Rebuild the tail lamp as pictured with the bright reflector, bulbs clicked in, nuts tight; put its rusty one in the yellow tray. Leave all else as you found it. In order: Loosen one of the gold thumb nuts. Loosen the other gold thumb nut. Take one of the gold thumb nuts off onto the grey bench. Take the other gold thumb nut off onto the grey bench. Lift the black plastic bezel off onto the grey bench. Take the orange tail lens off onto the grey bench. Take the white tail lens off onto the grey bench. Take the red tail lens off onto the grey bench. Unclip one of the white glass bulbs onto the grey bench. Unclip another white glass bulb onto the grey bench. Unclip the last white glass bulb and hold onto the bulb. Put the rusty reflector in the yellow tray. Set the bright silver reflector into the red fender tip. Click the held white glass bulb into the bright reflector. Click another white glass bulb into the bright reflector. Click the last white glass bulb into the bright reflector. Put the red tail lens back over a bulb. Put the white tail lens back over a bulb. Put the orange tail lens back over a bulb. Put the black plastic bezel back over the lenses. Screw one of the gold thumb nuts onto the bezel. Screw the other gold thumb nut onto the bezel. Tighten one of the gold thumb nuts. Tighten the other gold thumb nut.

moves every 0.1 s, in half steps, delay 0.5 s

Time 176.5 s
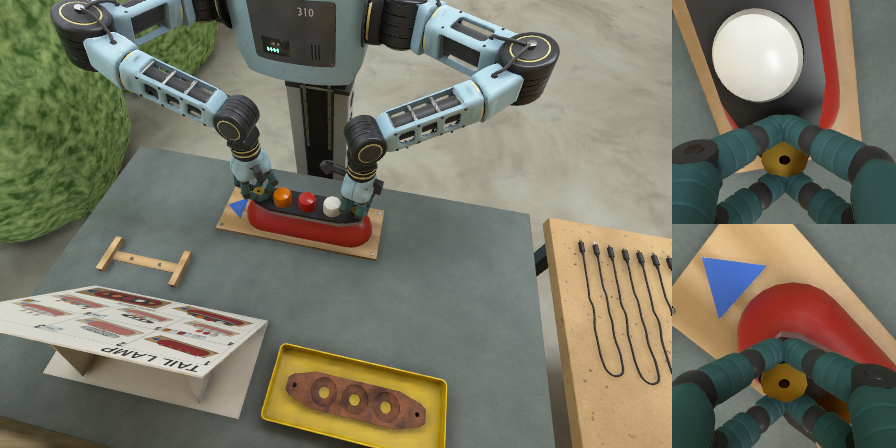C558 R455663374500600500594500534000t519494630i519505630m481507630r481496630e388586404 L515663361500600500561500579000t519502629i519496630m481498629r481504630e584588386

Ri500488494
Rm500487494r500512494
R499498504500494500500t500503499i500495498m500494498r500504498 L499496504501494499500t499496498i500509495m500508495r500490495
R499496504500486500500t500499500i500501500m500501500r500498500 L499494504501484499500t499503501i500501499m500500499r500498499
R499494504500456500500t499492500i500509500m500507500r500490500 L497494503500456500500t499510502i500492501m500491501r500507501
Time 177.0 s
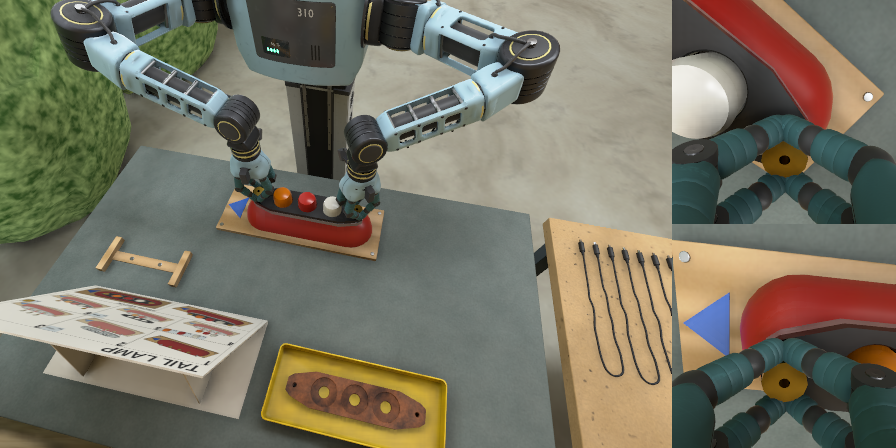C558 R455663374500600500599500489000t519494630i519505631m481507630r481496630e389586404 L515663361500600500590501544000t519502629i519496629m481498629r481504630e584588387

R499496504499414499500m500507500r500491500e500498500 L499494504499412499500t500512503i500489502m500489502r500510502
R499496504500378500500i500508500m500506500r500491500 L499496504499376499500t500511502i500488502m500488502r500511502
R497498503500358500500i500504500r500496500 L499498504499356499500i500490501m500491501r500510501
R499500501500350500500 L499500501500350500500t500502499i500496500m500496500r500506500
R499500501500346500500 L500498500500348500500t500499500i500499500m500500499r500501500e500500500
R499500501500346500500 L500500500500348500500i500502500m500502500
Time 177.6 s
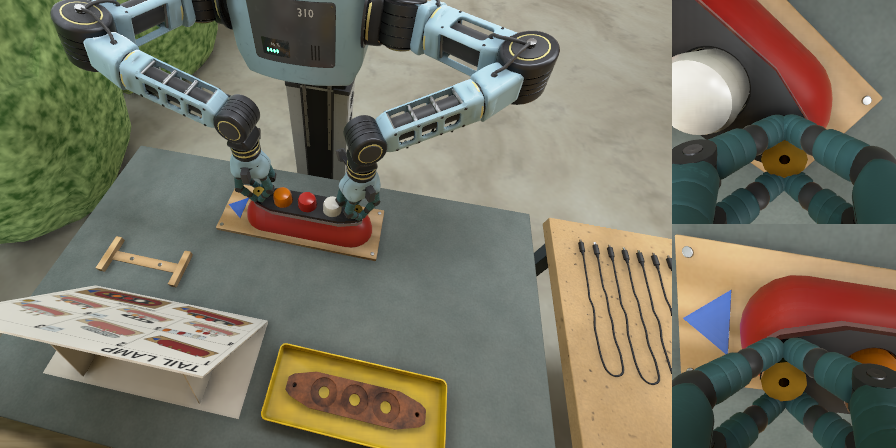C558 R456662374500600500600500504003t519490631i519509631m481510631r481491631e388585404 L515663361500600500583500556000t519508630i519494630m481493630r481506630e584588386

R500498503500346500500e500500500 L499498501499346499500t500499500r500498500
R500498503500348500500 L497498503499346499500
R500498503500348500500 L497498503497348500500
R499500501500348500500 L500498503499348501500e497500500
R499500501499346499500 L500498503500348500500
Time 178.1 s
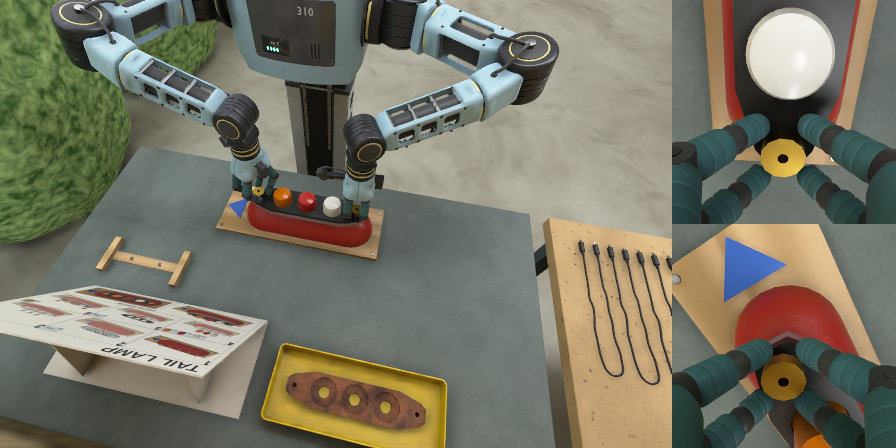C558 R455662374500600500547500588013t518486631i519515631m481515631r481485631e388587404 L515662361500600500493500600015t519515631i519484631m481484631r481516631e584588386

R499500501499346499500 L500498503500346500500
R497498503499346499500e500500500 L499498501499346499500
R499498504500348500500 L499500501499346499500
R499498504500348500500 L499500501500348500500
R500500503500348500500 L500500503500348500500
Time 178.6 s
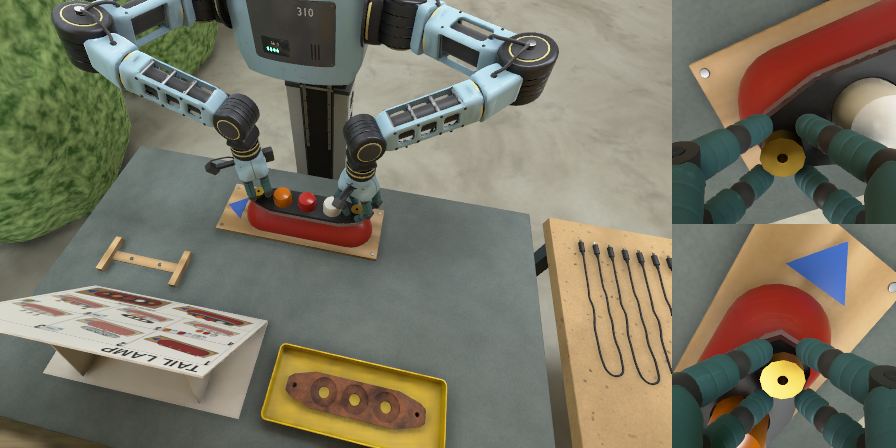C558 R456662374500600500442500582013t518486631i519515631m481515631r481485631e388587404 L515662361500600500408500538013t519515631i519485631m481486631r481515631e584588387

R499500501500346500500 L500498503500348500500e500498500
R499500501499346499500 L499498504500348500500
R499498501499346499500e500500500 L497498503500346500500
R499498501500348500500 L499498501500346500500
R499498501500348500500 L499500501500346500500
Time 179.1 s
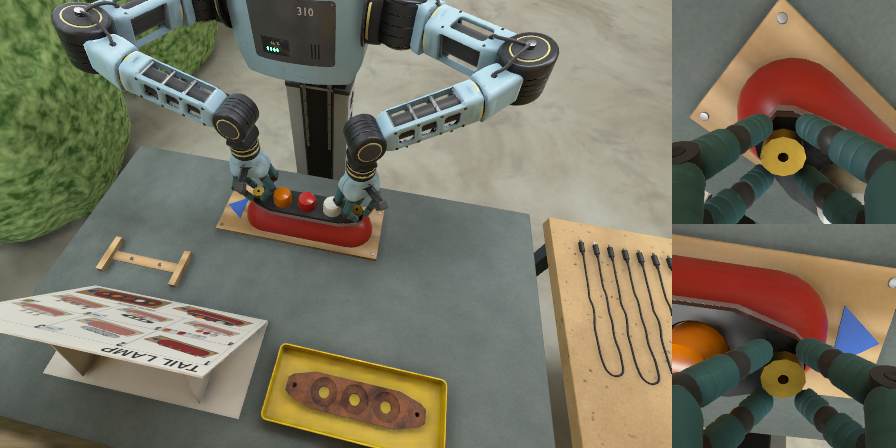C558 R455662374500600500401500484013t518486631i519515631m481515631r481485631e388588404 L515662361500600500425500434013t519515631i519485631m481486631r481515631e585589387

R499500501500348500500 L499500501500348500500
R499500501500348500500 L499500501501348499500e496500496
R499500501500346500500 L499498501501348499500
R499500504500346500500e500500500 L500498503500346500500
R500498503500374500500 L500498503500374500500
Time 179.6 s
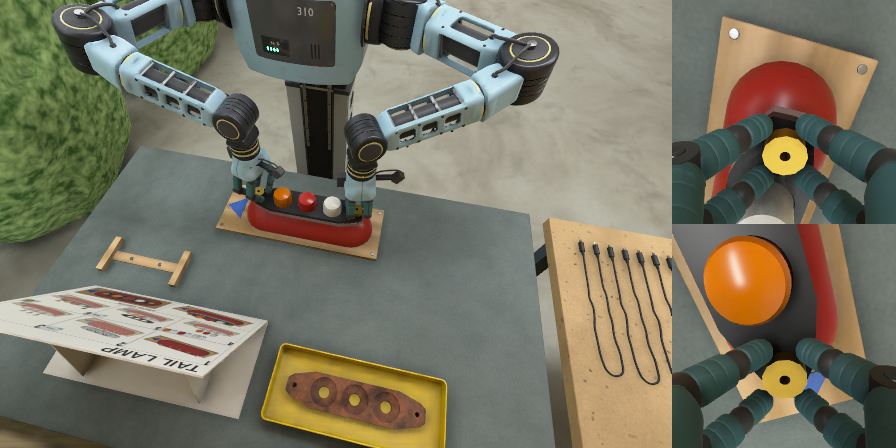C558 R455662374500600500470500404013t518486631i519515631m481515631r481485631e388588404 L515662361500600500526500403013t519515631i519485631m481486631r481515631e585589387

R500498503500420500500 L500498503500420500500
hold
hold
hold
hold
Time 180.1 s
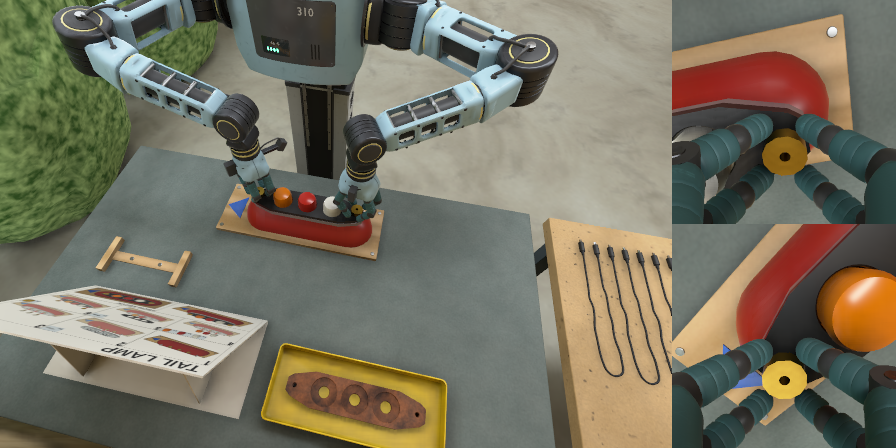C558 R455662374500600500572500431013t518486631i519515631m481515631r481485631e387588404 L515662361500600500598500480013t519515631i519485631m481486631r481515631e585589387

R497502503500502500500t500504500i500495500m500495500r500504500 L499500504t500495500i500505500m500505500r500495500
R499504501 L499502504500502500500
R499504501500504500500r500504500 L499502504500504500500t500495500i500505500m500505500r500495500
R500502503500508500500t500504500i500495500m500495500r500504500 L499502501500508500500t500495500i500505500m500505500r500494500
R499500504500518500500t500504500i500495500m500495500r500504500 L499500501500518500500t500495500i500505500m500505500r500499500
R499500504499534499500t500504500m500495500r500504500 L499500501500534500500t500495500i500505500m500500499
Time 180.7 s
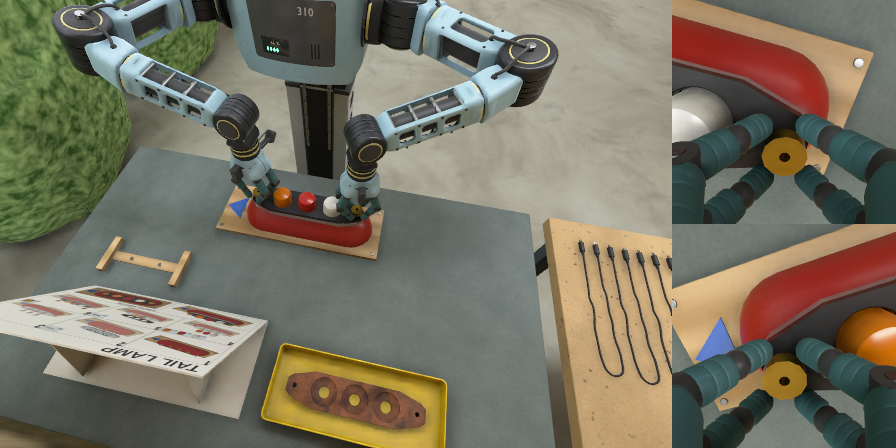C558 R455662374500600500587500450013t518486631i519515631m481515631r481485631e388588404 L515662361500600500600500504013t519515631i519485631m481486631r481515631e585590387

R499498501499572499500t500504500i500495500m500495500r500505500 L500498503500572500500t500498499i500504498m500505498r500494497
R499498501500610500500t500504500i500501500r500505500 L499498501500610500500t500495497i500509495m500510495r500487494e497496497
R499500501500636500500t500504499i500494498m500493497r500505498 L497498503500636500500t500490495i500515492m500516493r500482492
R499500501500646500500t500508496i500488494m500486493r500511494e504492498 L499498504500646500500m500515493
R499500501500650500500t500511495i500483492m500482491r500515492 L499498504499650501500
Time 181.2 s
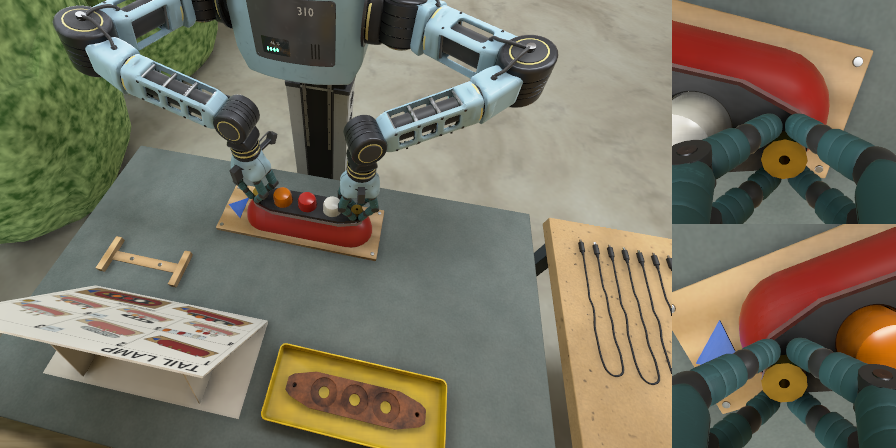C558 R455663374500600500583500445000t518492631i519508631m481509631r481491631e388589404 L515663361500600500600500497000t519507631i519492631m481492632r481511632e585590387

R497498503500652500500 L499498501499650501500e500494500
R497498503500652500500 L499498501500652500500
R499498504500652500500 L499498501499652499500t499495497
R497498503500652500500 L497498503499652499500
R499498504500650500500 L497498503500652500500e497496497
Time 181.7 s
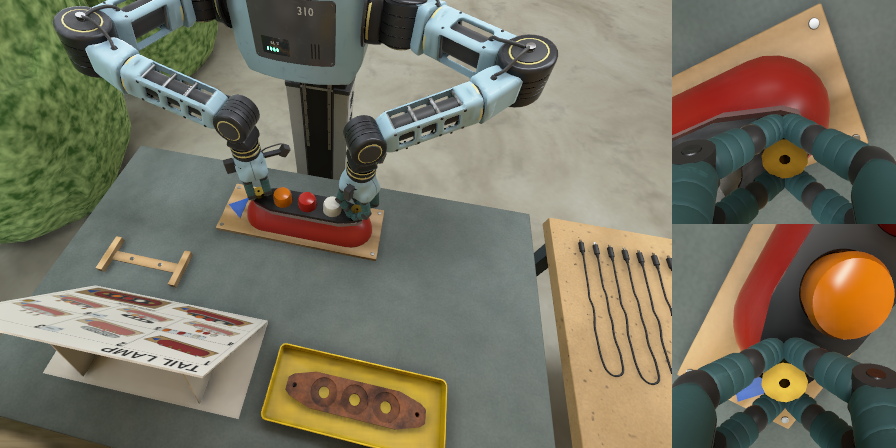C558 R456663374500600500515500401000t518494631i519506631m481506632r481494631e388588404 L515663361500600500565500424000t519502629i519496630m481495630r481507630e585590387

R499498504499650501500 L499498504500650500500m500510495
R499498504499652501500 L499498501500650500500
R499498504500652500500 L497498503500650500500
R499498504500652500500e500494500 L497498503500652500500e497496497
R499498504500652500500 L497498503501652501500
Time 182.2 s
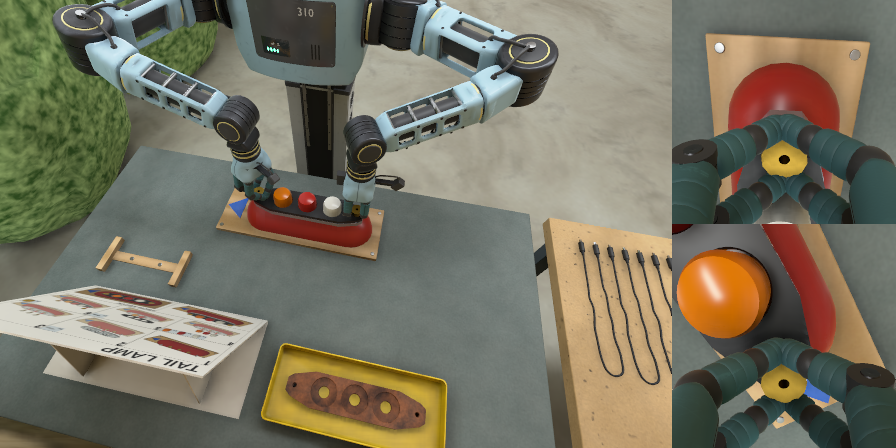C558 R456663374500600501418500442000t519496631i519502630m481506631r481494630e388588404 L515663361500600500462500408000t519502629i519496630m481498629r481505630e584589386

R499498504500652500500 L497498503501652501500
R499498504500650500500 L497498503501652501500e499496499
R500498503500650500500 L497498503499652501500
R499498501500652500500e504494498 L497498503499652501500
R499498501500652500500i500488494 L497498503500652500500
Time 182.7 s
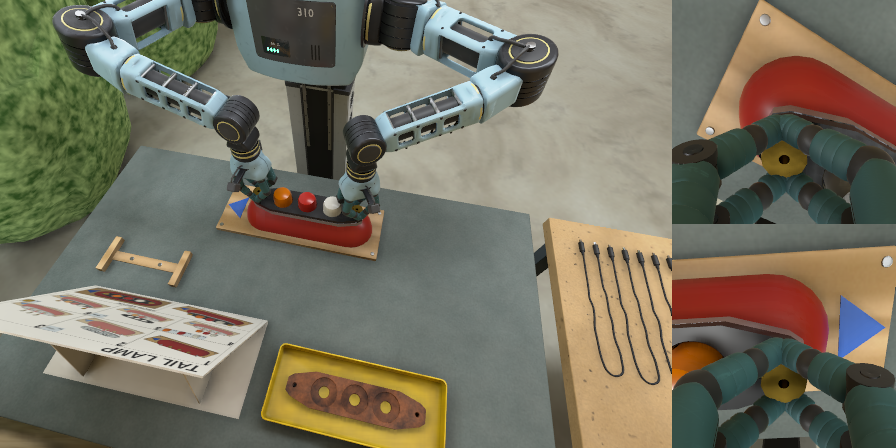C558 R455663374500600500411500546000t519496631i519502630m481506631r481494630e388588404 L515663361501600500400501492000t519502629i519495630m481498629r481504630e584589386

R499498501500652500500 L497498503500652500500
R497498503500652500500 L497498503500652500500e499496499
R497498503500652500500 L497498503500650500500
R497498503500652500500 L499498504501650499500
R497498503500652500500 L499498504501652499500
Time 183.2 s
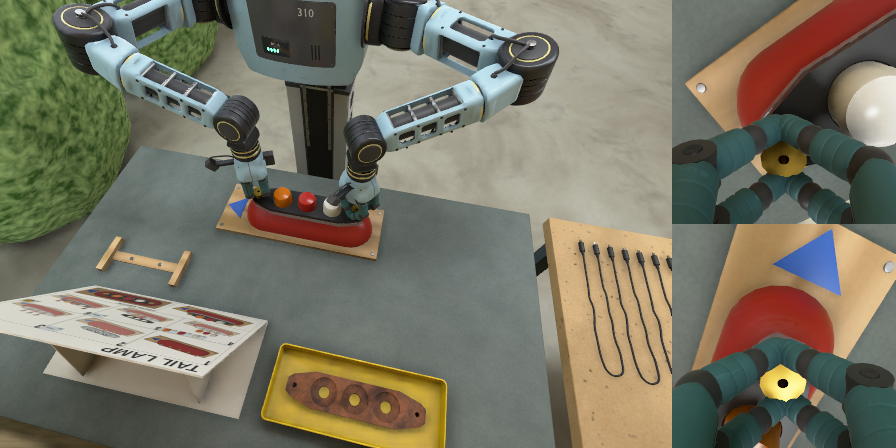C558 R456663374500600500501500600000t519496631i519502630m481504631r481497629e388587404 L515663361500600500448500585000t519502629i519495630m481498629r481504630e584588386

R497498503500644500500 L499498504501644499500e497494497
R497498503500602500500 L499498504500602500500
R497498503500556500500 L499498504500556500500
hold
hold
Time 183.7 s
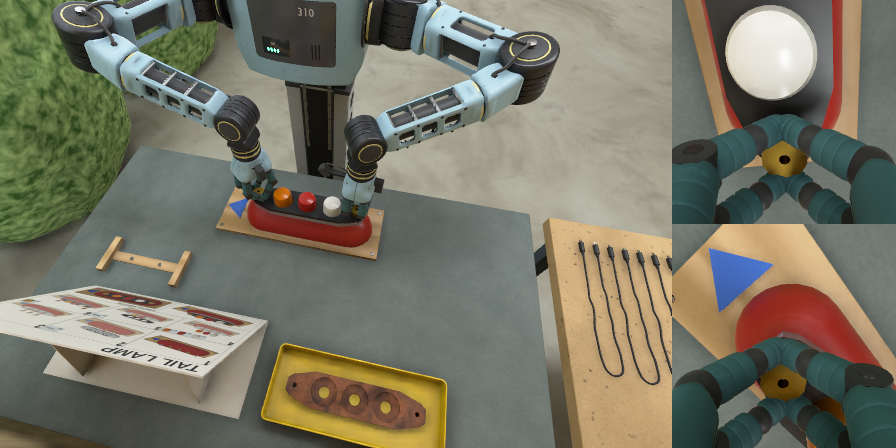C558 R456663374500600500590500544000t519496631i519502630m481504631r481497629e388587404 L515663361500600500552500586000t519502629i519495630m481498629r481504630e584588386

hold
Rm500485492
R497498503499494499500t499507496i500490494m500487493r500509495 L499496504500494500500t499496498i500510495m500508495r500490495
R497494503499486499500t499500499i500499498m500496497r500501499 L499494504500486500500t499503500i500502498m500500498r500498498
R497492503499456499500t499492500i500509500m500507499r500491501 L499492504500456500500t499510502i500493501m500491501r500507501
